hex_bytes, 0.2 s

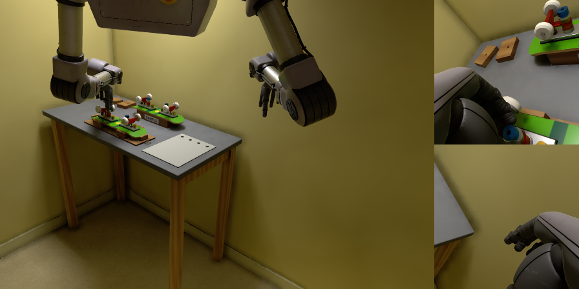R 209 343 1076, 0 100 0, 10 0 100, 96, tips 15 -12 123, 26 105 124, 5 106 125, -16 106 122, -40 102 103. L -466 469 1313, 1 100 -1, 20 -1 -98, 19, tips 15 -29 124, 22 -63 126, 5 -62 125, -12 -42 57, -28 -40 51. Base. Camera 1348, 4 43 90, 100 -8 0

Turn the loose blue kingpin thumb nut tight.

8008008008008008000008008008008008008008008008008008008008008008008047F68037F38112AACDF7FF7E77FF8008008008007EB8027FE8088307FC809829800800800
